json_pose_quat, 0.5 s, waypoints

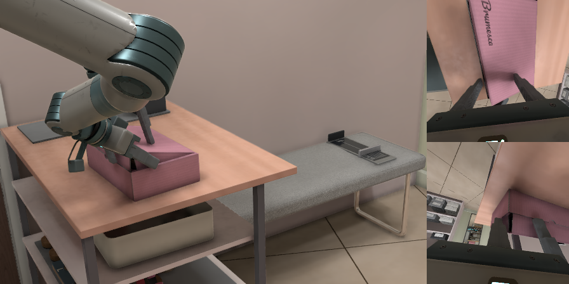R 542 14 832, 70 29 -65, -37 93 1, 0. L 518 88 845, 22 -5 -97, 96 16 21, 91. Base. Camera 178 -1142 1331, 38 85 -36, 90 -42 -5
{"right": {"position": [0.542, 0.014, 0.832], "rotation": [0.410, -0.172, 0.892, 0.082], "gripper": 0.000}, "left": {"position": [0.518, 0.088, 0.845], "rotation": [0.101, 0.645, 0.756, 0.052], "gripper": 0.091}, "base": [0.000, 0.000, 0.000]}

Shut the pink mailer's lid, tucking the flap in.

{"right": {"position": [0.542, 0.012, 0.818], "rotation": [0.399, -0.175, 0.897, 0.076]}, "left": {"position": [0.490, 0.083, 0.823], "rotation": [0.069, 0.647, 0.759, 0.026]}}
